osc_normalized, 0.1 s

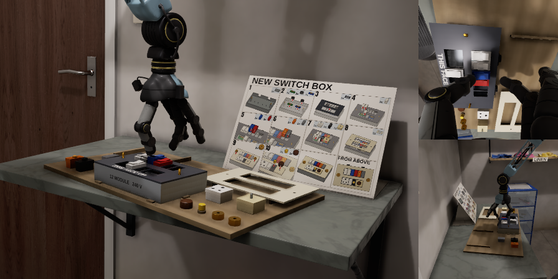R 666 -291 107, 2 0 -100, 98 -22 2, 52, tips 0 -39 175, 30 110 168, 0 36 178, -30 109 169. Camera -355 -970 374, 86 46 -20, 48 -88 4

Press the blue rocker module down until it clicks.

[0.054, -0.009, -0.009, 0.002, 0.012, 0.000, 0.33, 0.000, 0.000, 0.000, 0.000, 0.016, -0.014, 0.000, 0.000, 0.000, 0.000, 0.025, -0.018]
